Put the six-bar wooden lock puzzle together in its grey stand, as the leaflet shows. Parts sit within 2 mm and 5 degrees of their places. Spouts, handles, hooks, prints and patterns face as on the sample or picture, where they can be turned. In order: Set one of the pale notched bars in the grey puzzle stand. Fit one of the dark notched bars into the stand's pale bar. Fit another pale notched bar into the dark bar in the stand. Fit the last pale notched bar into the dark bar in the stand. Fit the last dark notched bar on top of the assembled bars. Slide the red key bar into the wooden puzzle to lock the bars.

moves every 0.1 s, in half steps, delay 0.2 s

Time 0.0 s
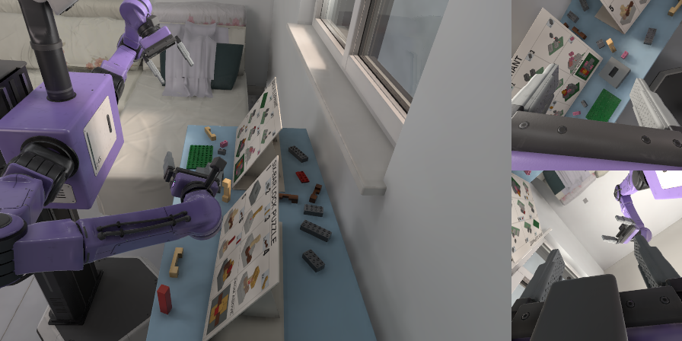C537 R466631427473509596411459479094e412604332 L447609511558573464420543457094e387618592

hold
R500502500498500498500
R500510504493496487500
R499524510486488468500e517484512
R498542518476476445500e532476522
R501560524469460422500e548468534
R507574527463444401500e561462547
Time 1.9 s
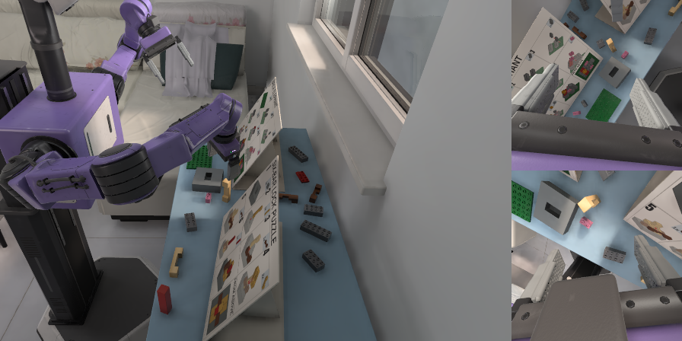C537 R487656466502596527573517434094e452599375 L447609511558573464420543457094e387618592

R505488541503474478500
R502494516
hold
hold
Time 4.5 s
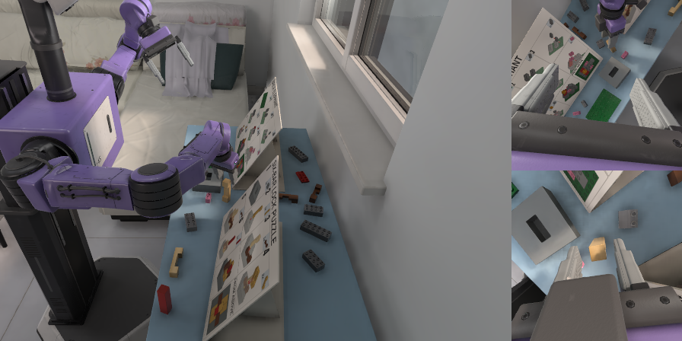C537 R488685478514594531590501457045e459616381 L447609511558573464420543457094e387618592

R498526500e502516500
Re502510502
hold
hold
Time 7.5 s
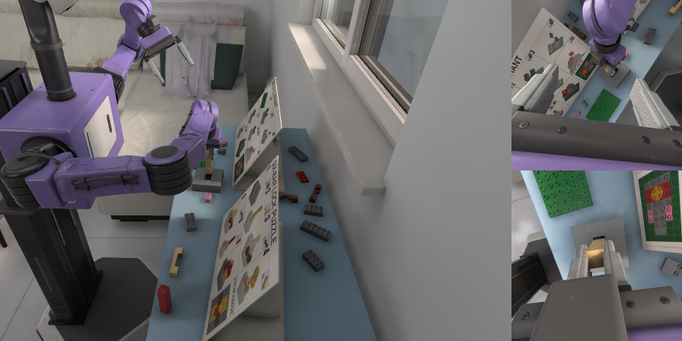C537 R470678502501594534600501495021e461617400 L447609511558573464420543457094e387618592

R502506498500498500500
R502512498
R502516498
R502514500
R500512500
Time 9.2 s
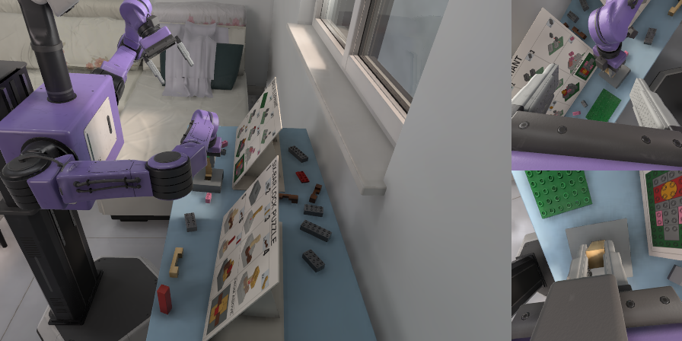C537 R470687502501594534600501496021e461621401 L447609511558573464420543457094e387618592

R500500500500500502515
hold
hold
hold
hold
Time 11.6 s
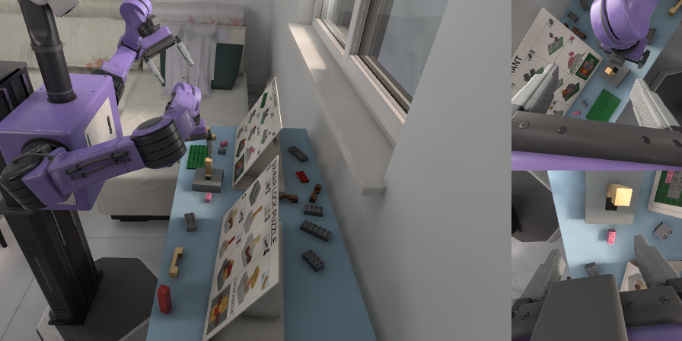C537 R461671487508600501598492520094e456602403 L447609511558573464420543457094e387618592

B509500515
B519501531
R502502502 L504502502 B529501548
L505502505 B537502560
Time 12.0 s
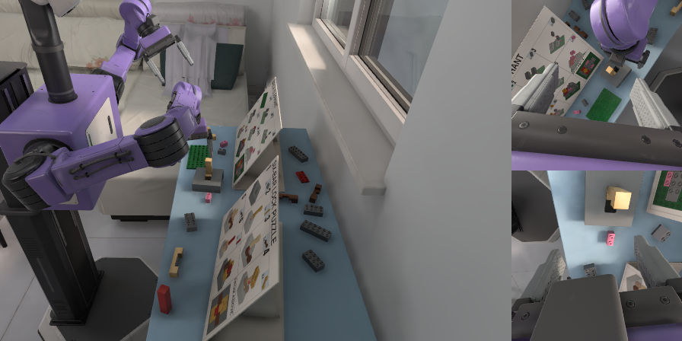C537 R462671490508600501597492524094e462602407 L447608513560573467422543455094e385618593

B543503569
B546503576
R499500502 B547503577
B545503573
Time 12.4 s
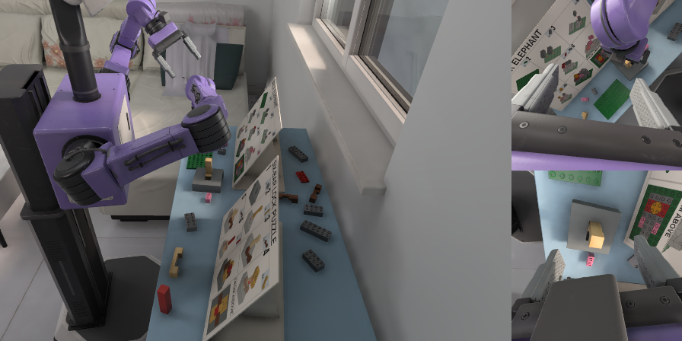C537 R471671509508600503591492542094e485602427 L452609529565573478432543441094e376618595

B541503567
B534502555
B525501541
B515501524
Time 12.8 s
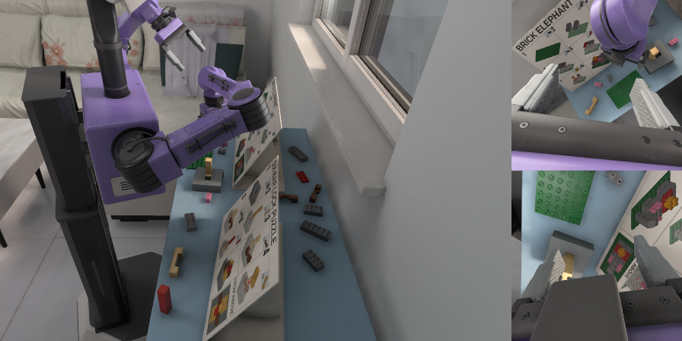C537 R476671530507600504581492558094e506602452 L454609546567573490444542429094e366618596

B506501513
B501501516
R499498497 B499501533
B499501553
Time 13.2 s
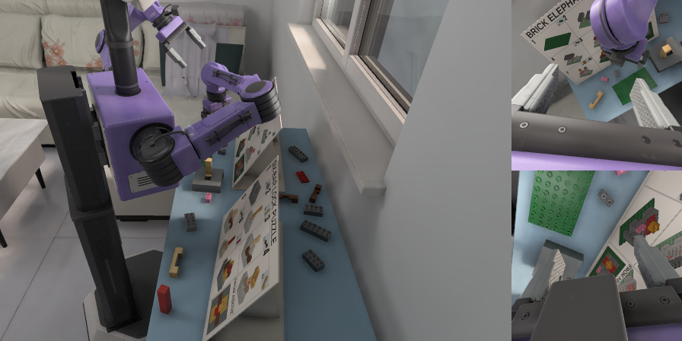C537 R476671535507600504578492562094e510602459 L453609550568573494448543426094e363618596

B500501564
B500501566
B500501560
B500501547
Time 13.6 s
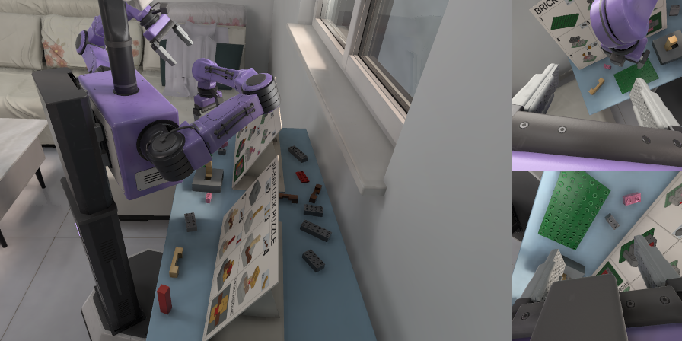C537 R464671545506600505567492574094e510602475 L439609557568573505460543419094e343618587

B500501528
hold
L504500499
R503500497
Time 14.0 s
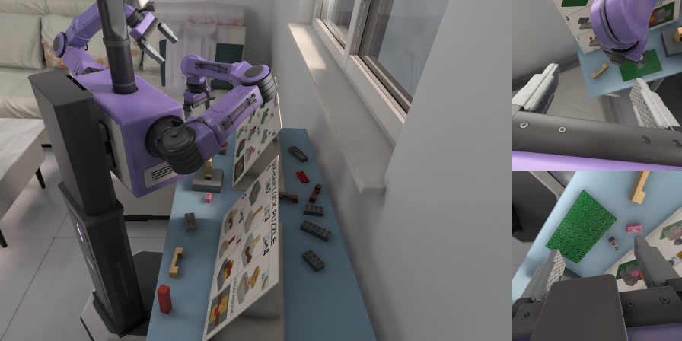C537 R457671550506600506560492580094e509602485 L430609559567573511468543415094e332618581

hold
L500500500
hold
hold
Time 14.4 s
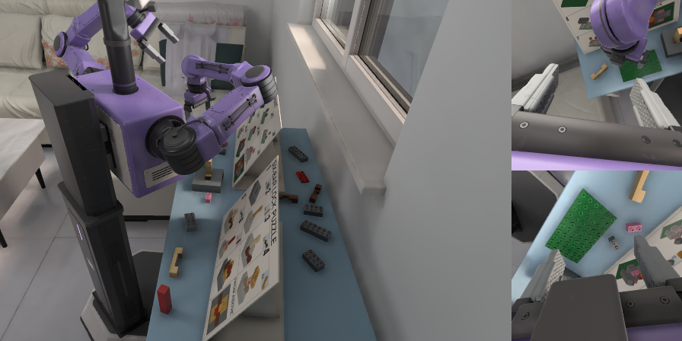C537 R457671550506600506560492580094e509602484 L431609559567573511468543415094e333618581

hold
R500500500
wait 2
R512484486500498494500 B500500500
R526470466501498489500
R544468430498496483500e522456450
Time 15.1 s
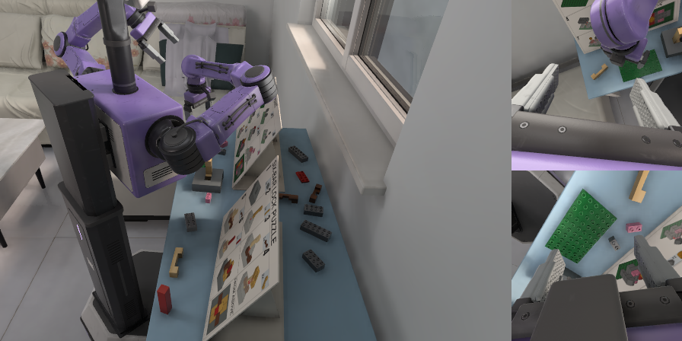C537 R458671549506600506560492580094e509602484 L431609559567573511468543415094e333618581

R557480399494496478500e533456432
R565492378490498477500e538460422
R570494369487498477500e535462417
R571488367483502478500e530460411
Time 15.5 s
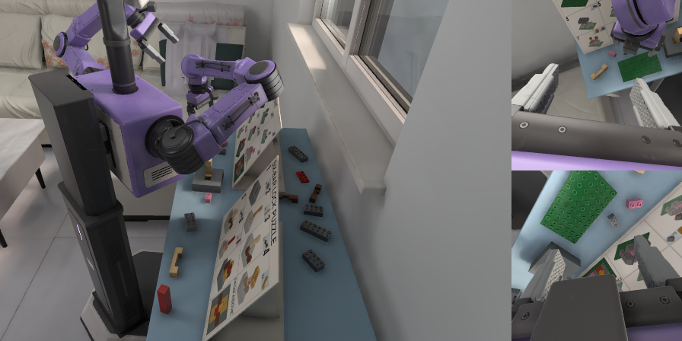C537 R466667535517598504557487581094e514595474 L431609559567573511468543415094e333618581

R574482368480504481500e526460406
R575480369478506482500e523466401
R578482369479508486500e522474391
R578480369481510491500e524488378
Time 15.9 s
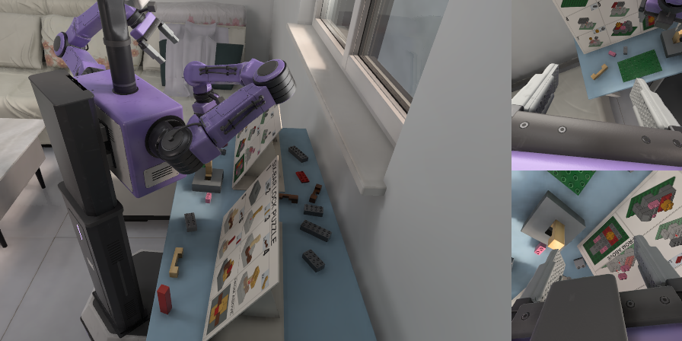C537 R478664514528596495557488581094e519588458 L431609559567573511468543415094e333618581

R579476373480512496500e523500365
R581468378481512503500e520516352
R583464384483512511500e514532341
R589462392489512515500e508554330
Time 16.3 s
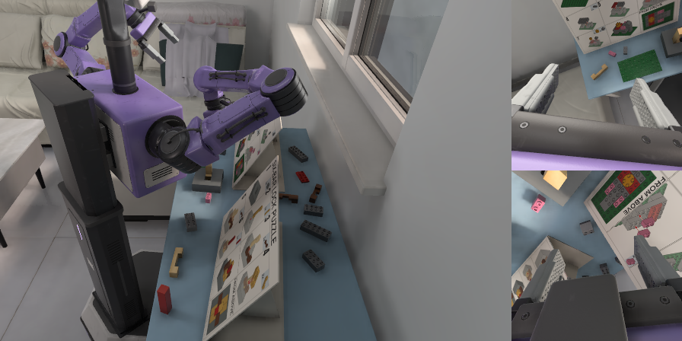C537 R491661492530594484561494579094e523588436 L431609559567573511468543415094e333618581

R594464404499512517500e498578331
R604474427515508513500
R614488450525504507500
R622514470526498498500
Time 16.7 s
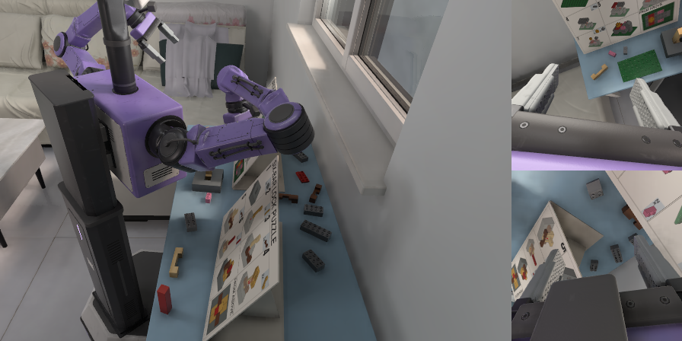C537 R507654476520596481566501575094e524600407 L431609559567573511468543415094e333618581

R627536482519496494500
R626560490506492492500
R623576496500490492500
R616588505499486493500
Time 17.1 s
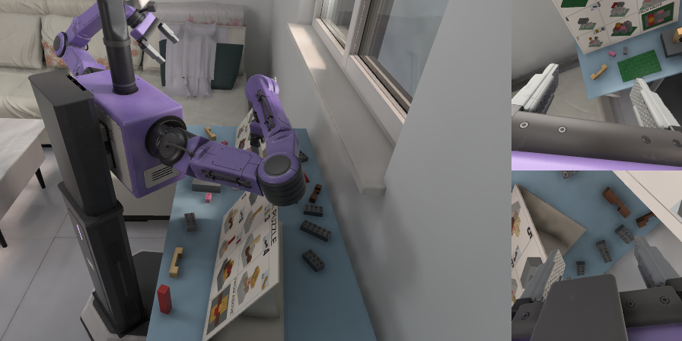C537 R527659472521598494565491576094e521617393 L431609558567573511468543415094e333618581

R610596516500484494500
R600600533504480496500
R597600547506478497500
R598590560502478496500
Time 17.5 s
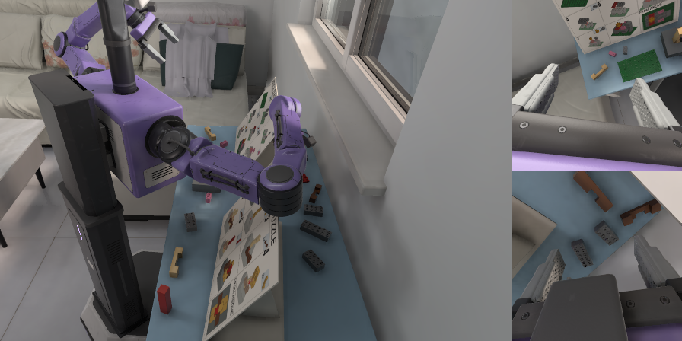C537 R545674474523597496558490581094e522620394 L431608558567573511468543415094e333618581

R602578564493478493500
R593566561482480489500e546482604
R578556550476482489500e539486605
R552546534478486490500e527494583
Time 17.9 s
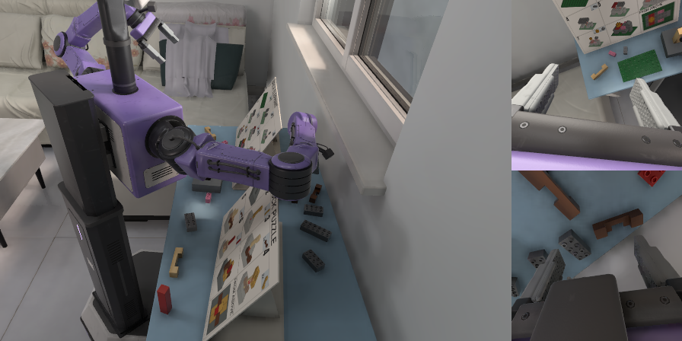C537 R561688484526596496547491588094e528617407 L431609559567573511468543415094e333618581

R530532518482490492500e517498560
R512520508
R506508503494496497500
hold
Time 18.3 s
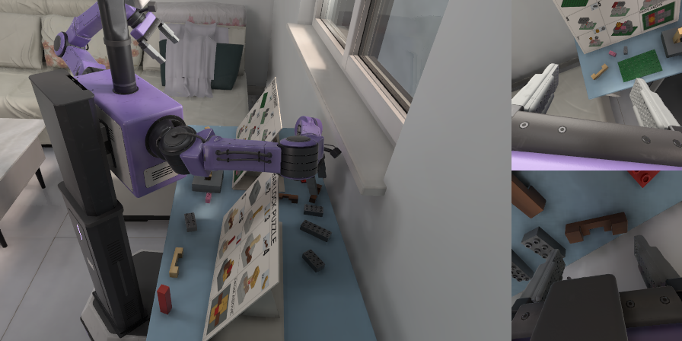C537 R568694489531594487541500591094e532616418 L431609559567573511468543415094e333618581

R500500500
hold
hold
R500506500
R500512500
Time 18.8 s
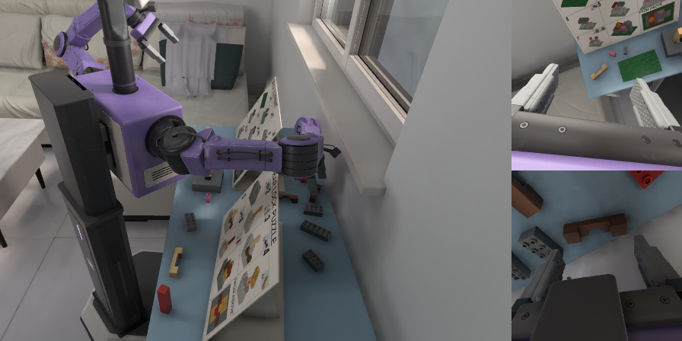C537 R568695489531594486540500592094e532616419 L431609559567573511468543415094e333618581

R501520499
R501524499
R501526499
R500528500
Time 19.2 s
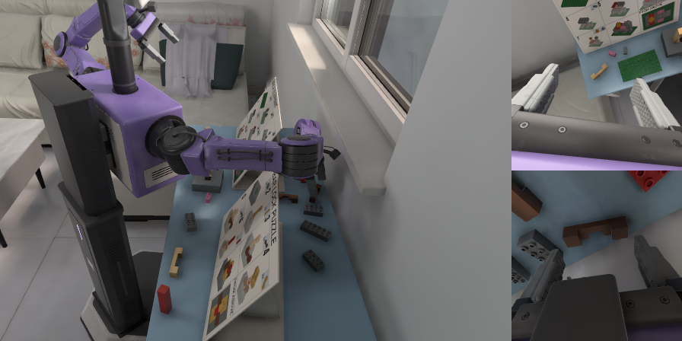C537 R569697489531594486540500592094e533617419 L431609559567573511468543415094e333618581

R500530500
R500528500
R500524500
R500516500
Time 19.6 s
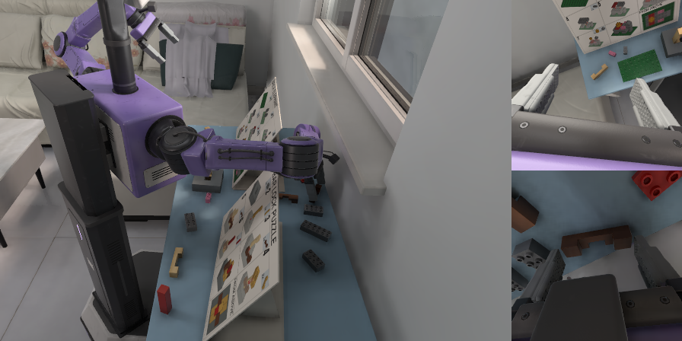C537 R569702489531594486540500591094e533618421 L431609559567573511468543415094e333618581

hold
hold
hold
R500500500501500501460
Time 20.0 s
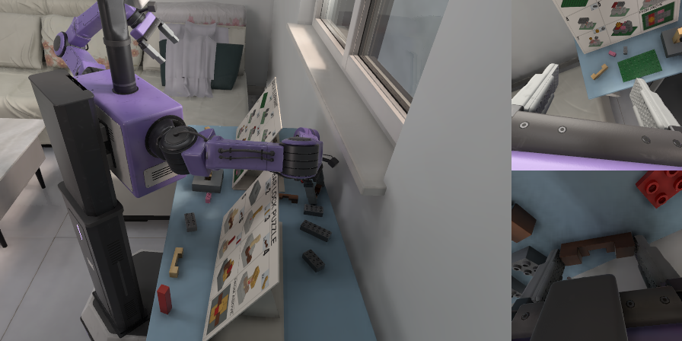C537 R569704488531594486540500591094e533619421 L431609559567573511468543415094e333618581

R500500500501500501460
R500500500500500500460
R500500500500500500490
R500500500500500500490
R500500500500500500490
hold
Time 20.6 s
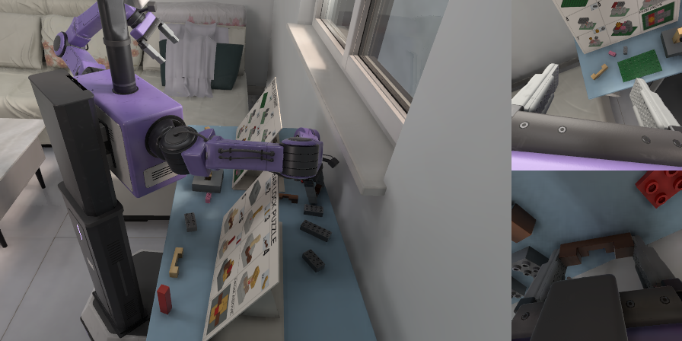C537 R569704489531594487540500591087e533619421 L431609559567573511468543415094e333618581

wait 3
R500476500
R497452500500502500500
R487430498504514499500
R473424492507526499500e490480471
R457422485510536499500
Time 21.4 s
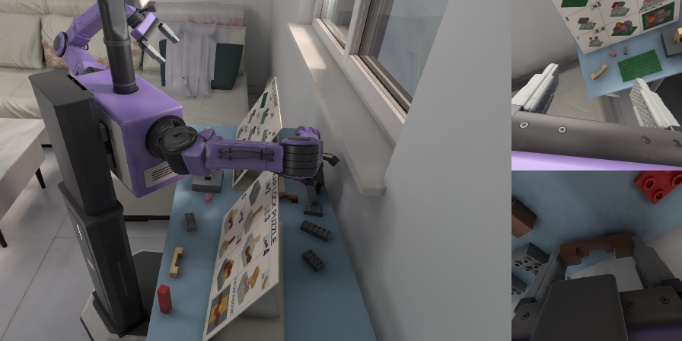C537 R569700489531594486541500591087e533617420 L431609559567573511468543415094e333618581

R446416482510542502500
R443404479510542508500
R447390475508542512500
R454378474506538516500
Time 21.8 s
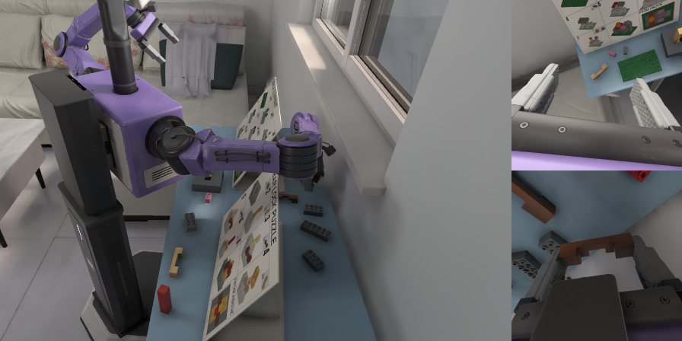C537 R562686486529595486558494581087e530613413 L431609559567573511468543415094e333618581

R460372471505534517500e479464471
R453376472504530516500e479466474
R439384472501528513500e479468474
R412404472500526508500
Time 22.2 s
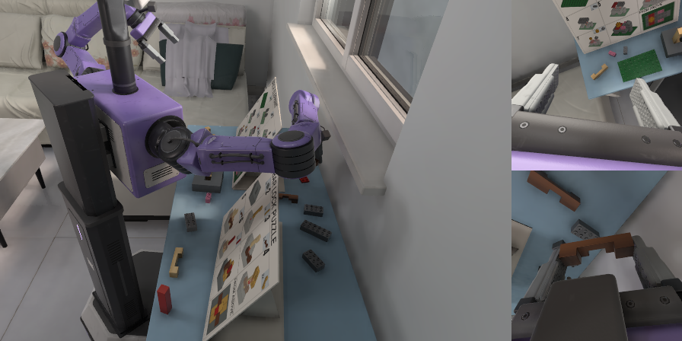C537 R554666482518597485575496567087e526607407 L431609559567573511468543415094e333618581

R391424472498524504500
R374450477496522501500
R364468481494520500500
R360480486493520501500
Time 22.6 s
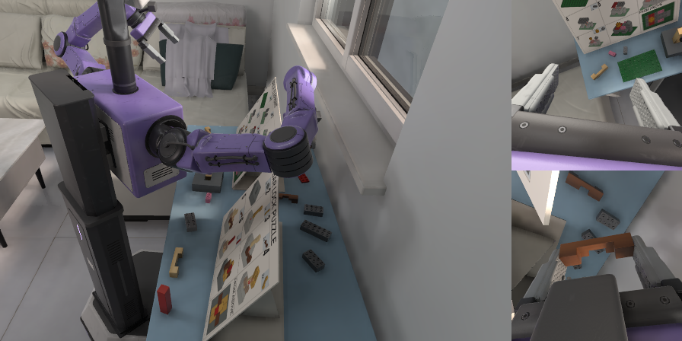C537 R540650478512598484584499555087e522602403 L431609559567573511468543415094e333618581

R359486493493520501500e484454515
R362496509492522500500e491448541
R364508523492524500500e494440565
R369526538492524500500e492430589
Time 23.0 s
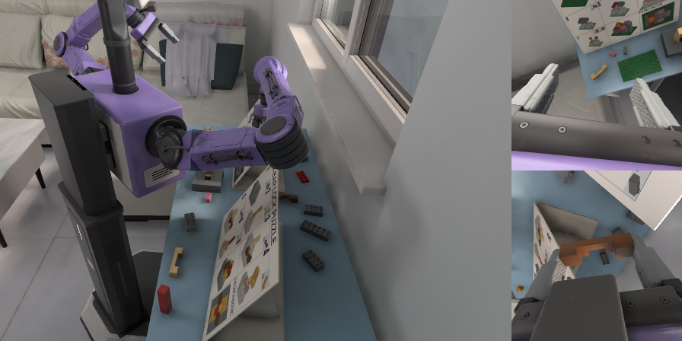C537 R517646476511597480589499545087e519594404 L431609559567573511468543415094e333618581

R375540547493524501500e491432606
R383560547494526503500e493448617
R393578546494528503500e494462621
R408598538496528501500e491476624
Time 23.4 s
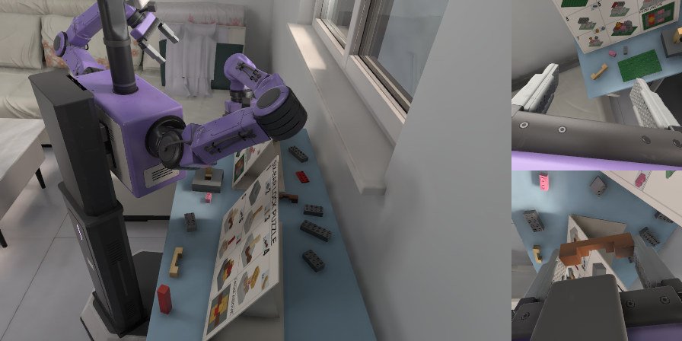C537 R495651482509596473595500532087e517582421 L431609559567573511468543415094e333618581

R418610534496528501500
R426620529499530501500
R434622525499530501500e499524623
R447618519497528500500e502536612
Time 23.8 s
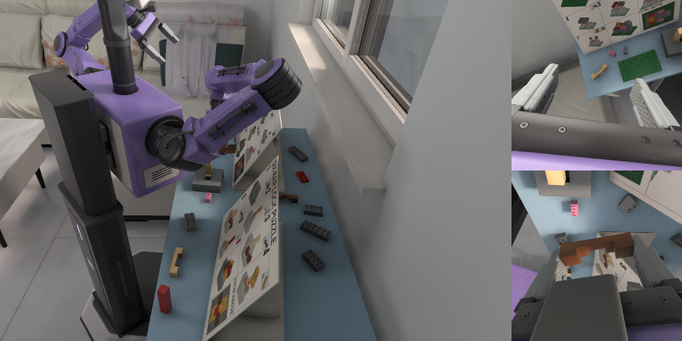C537 R480666488505595468599501517087e516579442 L431609559567573511468543415094e333618581

R460608512497524500500
R473588506500520500500
R483564502500514500500
R490538501
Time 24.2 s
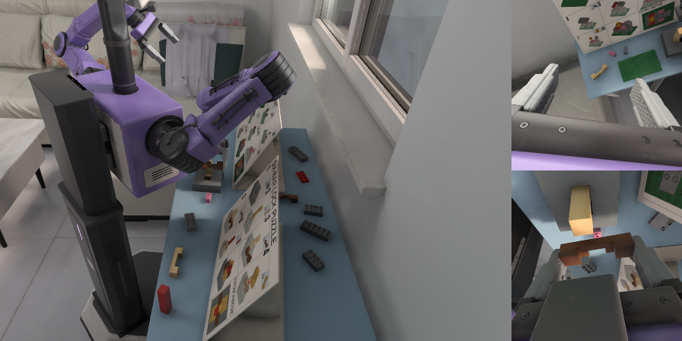C537 R472686491500594466600500501087e516585460 L431609559567573511468543415094e333618581

hold
hold
R500500500
hold
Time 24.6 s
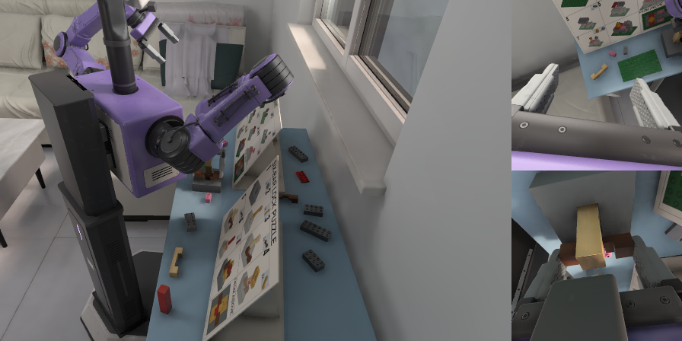C537 R470692491498594466600500497087e515587463 L431609559567573511468543415094e333618581

R500500500
R500506503
R500510508499502499500
R499514511
R499512514
R501510516
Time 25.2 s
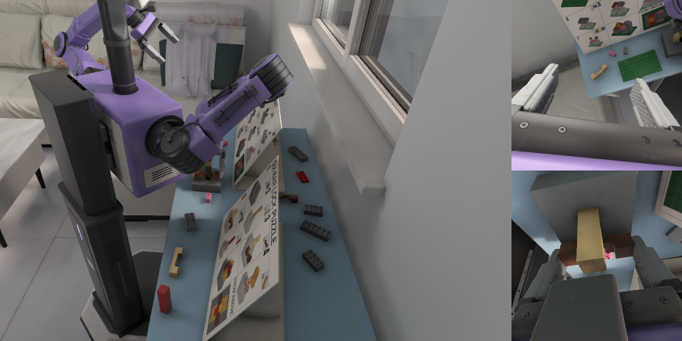C537 R470693492499594466600500496087e515587465 L431609559567573511468543415094e333618581

R502506517
R501504516
R499504514
R501502513e505510506
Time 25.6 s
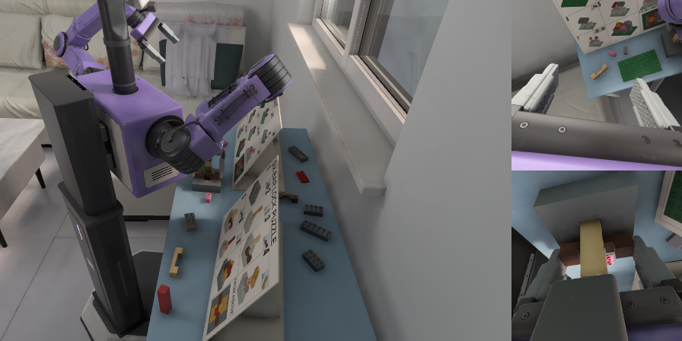C537 R470695495499594465600500496087e514589467 L431609559567573511468543415094e333618581

R501502510e506510503
R501502507e504508502
Re500504503
hold
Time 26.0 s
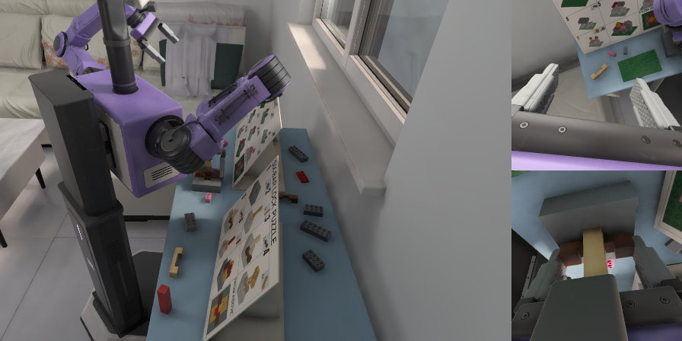C537 R470695497499594465600500496087e515590468 L431609559567573511468543415094e333618581

hold
R500502500
hold
hold
R500500500500500500510
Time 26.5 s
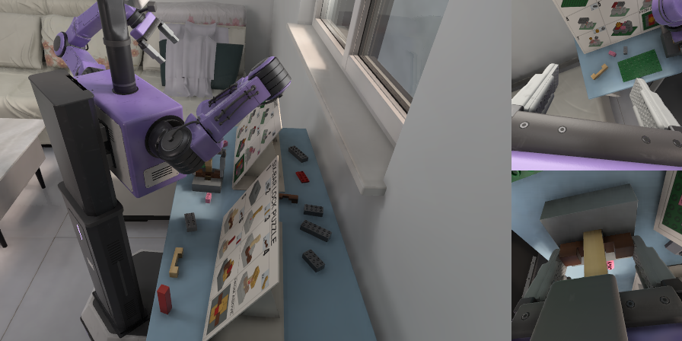C537 R470695497499594465600500496087e515590469 L431609559567573511468543415094e333618581

hold
hold
hold
R500482500
R500460500
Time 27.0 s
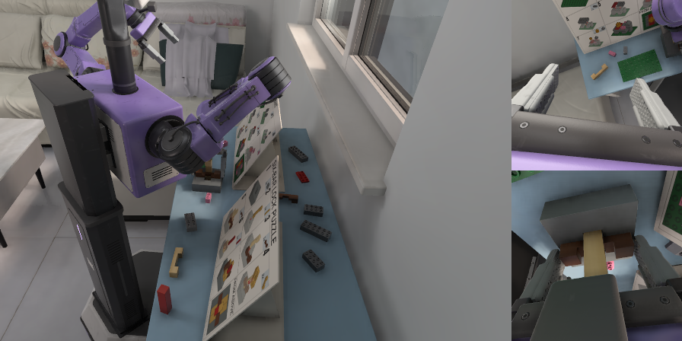C537 R470696497499594465600500496094e515590469 L431609559567573511468543415094e333618581

R500430500
R499412499e495456450
R499404499
R500408497
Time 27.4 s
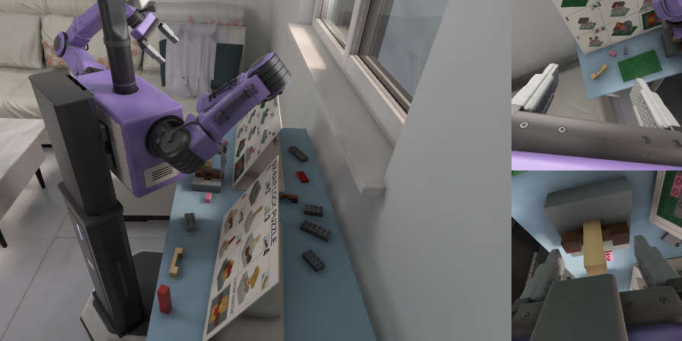C537 R470686497499594466600500495094e514585464 L431609559567573511468543415094e333618581

R501422499499500501500
R500440500
R500464500
hold
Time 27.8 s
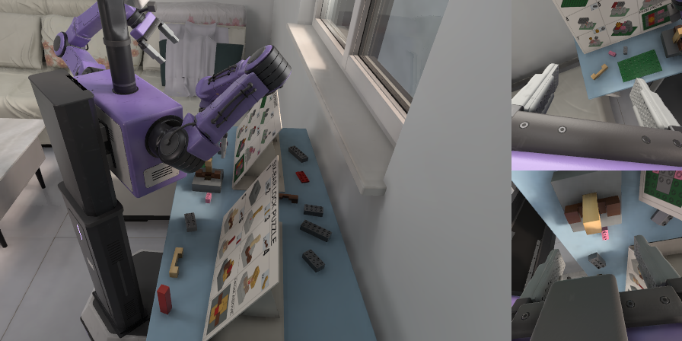C537 R470672497498594466600500495094e512579456 L431609559567573511468543415094e333618581

hold
hold
R500500500
B494500497
B483500492
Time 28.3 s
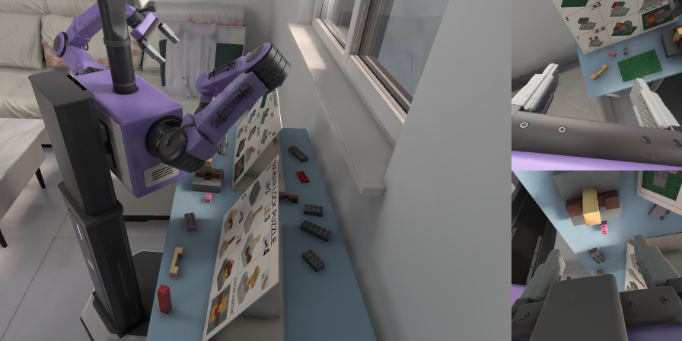C537 R470670497498594465600500496094e511578455 L431609559567573511468543415094e333618581

B469500485
B457501480
B447501475
B439502472
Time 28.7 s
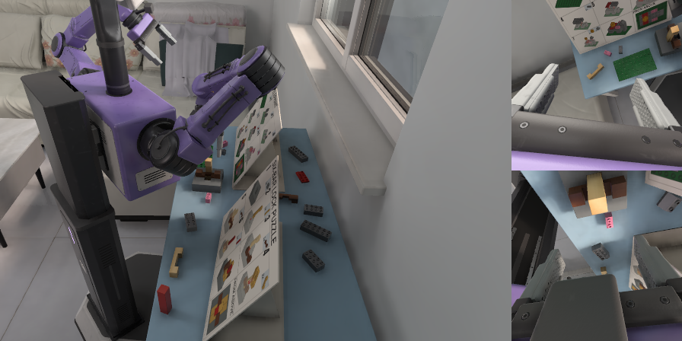C537 R464671488497594465600501492094e503578444 L427609551567573509465542417094e329618576

B434502470
B430502467
B429502468
B431502468
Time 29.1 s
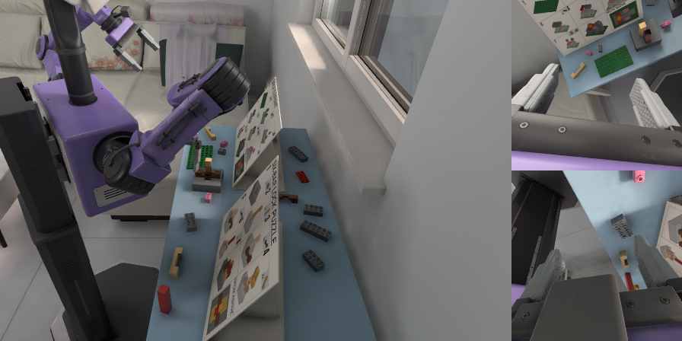C537 R445670466494594466599500484094e481578420 L414609532568573503458543420094e319618566

L500500500 B436502470
B443502473
B452501478
B464501484
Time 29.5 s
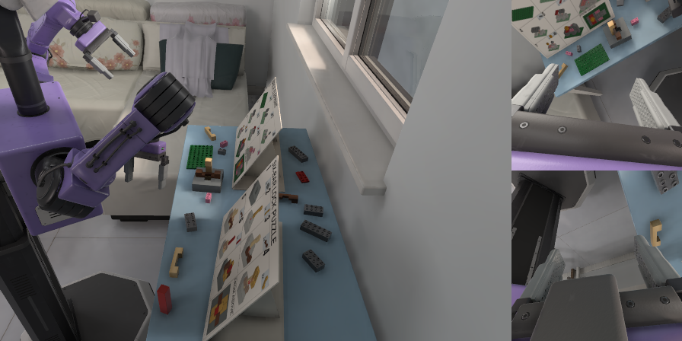C537 R425670446491594467597500475094e457578396 L399608514568573497451543424094e308618556

B476500490
B489500494
B497500494
B501500486
